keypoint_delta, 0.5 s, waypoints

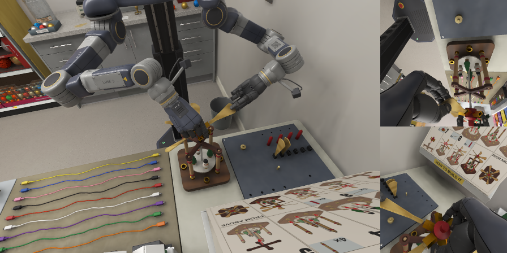R -14 462 385, 25 95 18, 58 1 -82, 33, tips 15 14 124, 15 80 125, 6 43 74, -10 41 66, -21 39 60. L 108 459 472, -82 6 -57, 22 -88 -42, 0, tips 16 -41 124, 24 -55 125, 7 -53 125, -10 -43 56, -22 -42 51. Base. Camera 708, -7 76 65, 100 9 0

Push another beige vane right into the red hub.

R503500501t500500500i500499500m500500500l500499500 L491500495501501500502502500t500487495i499505498m499507496r500501500l500500500 B500500500
